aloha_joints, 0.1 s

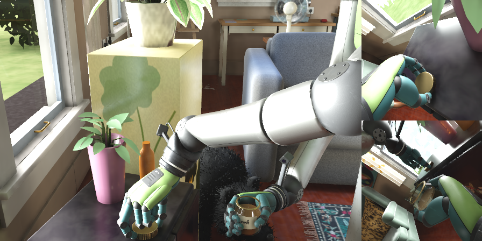R joints 1 -1 -47 51 6 41 87, 381 146 9, 17 98 5, 98 -17 2, 25, tips 16 27 122, 21 71 123, 5 63 124, -13 66 119, -27 86 110. L joints 53 25 -90 72 20 -67 101, 601 168 15, 1 1 -100, -86 -50 -1, 46, tips 15 -16 124, 24 -78 125, 6 -77 125, -10 -41 64, -21 -40 58. Camera 523 795 492, 1 -93 -36, -100 -1 0
[0.924, 0.434, -1.571, 1.252, 0.346, -1.174, 1.755, 0.48, 0.015, -0.016, 0.124, 0.024, -0.078, 0.125, 0.006, -0.077, 0.125, -0.010, -0.041, 0.064, -0.021, -0.040, 0.058, 0.025, -0.012, -0.814, 0.886, 0.098, 0.711, 1.517, 0.26, 0.016, 0.027, 0.122, 0.021, 0.071, 0.123, 0.005, 0.063, 0.124, -0.013, 0.066, 0.119, -0.027, 0.086, 0.110]

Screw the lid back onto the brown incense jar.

[0.949, 0.443, -1.586, 1.281, 0.369, -1.204, 1.773, 0.31, 0.020, -0.060, 0.108, 0.022, -0.053, 0.119, 0.006, -0.055, 0.118, -0.010, -0.041, 0.061, -0.020, -0.039, 0.056, 0.024, -0.011, -0.813, 0.890, 0.098, 0.708, 1.516, 0.10, 0.020, 0.058, 0.112, 0.020, 0.053, 0.119, 0.004, 0.060, 0.123, -0.012, 0.060, 0.117, -0.028, 0.088, 0.109]
